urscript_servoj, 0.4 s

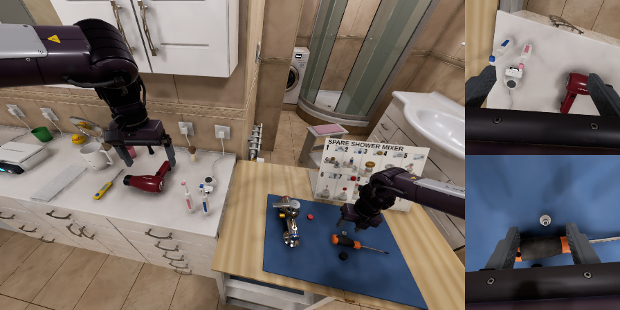R joints 90 65 -123 80 -57 5 -57, 457 -462 64, 0 0 -100, -28 -96 0, 56. L joints 144 35 -133 101 -76 39 144, 486 224 401, 0 0 -100, 0 100 0, 110. Torso joints 832. Base. Camera 140 -3 731, 75 0 -66, 0 -100 0
servoj([1.5685, 1.1348, -2.1472, 1.3984, -0.9970, 0.0923, -0.9985]) # right
rq_move(126) # right
servoj([2.5064, 0.6158, -2.3189, 1.7559, -1.3305, 0.6858, 2.5090]) # left
rq_move(0) # left
set_torso([0.832])
set_base([0.000, 0.000, 0.0000])

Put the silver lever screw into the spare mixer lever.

servoj([1.5665, 1.1390, -2.1574, 1.3927, -0.9826, 0.0895, -1.0541]) # right
set_base([0.000, 0.000, -0.0001])
